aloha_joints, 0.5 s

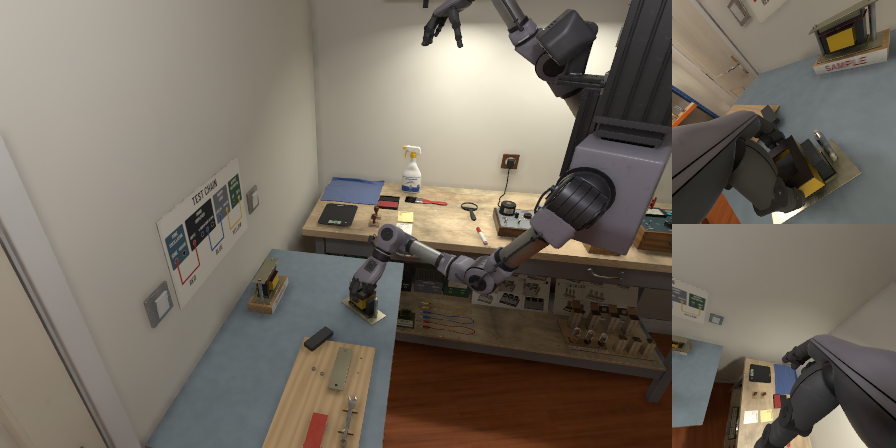R joints 137 -21 7 4 -106 21, 555 -37 1726, 0 0 -100, 100 0 0, 96, tips 15 -12 123, 26 105 124, 5 106 125, -16 106 122, -40 102 103. L joints 25 -4 70 -40 -89 82, 550 340 973, 1 -1 -100, -14 -99 1, 59, tips 16 -11 125, 24 -86 126, 5 -86 125, -12 -43 56, -28 -40 51. Torso joints 773. Base. Camera -95 1183 1857, 58 -64 -50, -75 -67 -2
[0.428, -0.070, 1.225, -0.697, -1.555, 1.434, 0.62, 0.016, -0.011, 0.125, 0.024, -0.086, 0.126, 0.005, -0.086, 0.125, -0.012, -0.043, 0.056, -0.028, -0.040, 0.051, 2.390, -0.358, 0.116, 0.063, -1.849, 0.371, 1.00, 0.015, -0.012, 0.123, 0.026, 0.105, 0.124, 0.005, 0.106, 0.125, -0.016, 0.106, 0.122, -0.040, 0.102, 0.103, 0.773, 0.000, 0.000, 0.000]

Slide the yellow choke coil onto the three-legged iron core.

[0.425, -0.068, 1.195, -0.696, -1.528, 1.456, 0.47, 0.019, -0.055, 0.112, 0.022, -0.062, 0.123, 0.005, -0.065, 0.121, -0.012, -0.043, 0.056, -0.027, -0.040, 0.051, 2.389, -0.358, 0.118, 0.063, -1.849, 0.371, 1.00, 0.015, -0.012, 0.123, 0.026, 0.105, 0.124, 0.005, 0.106, 0.125, -0.016, 0.106, 0.122, -0.040, 0.102, 0.103, 0.773, 0.000, 0.000, 0.000]
